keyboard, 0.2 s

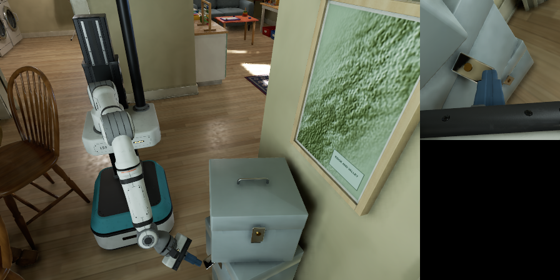R -47 908 501, 74 67 -6, -46 43 -78, 0. Camera 1385, 0 58 81, 100 0 0

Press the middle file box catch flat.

> d1 f8 w5 k2
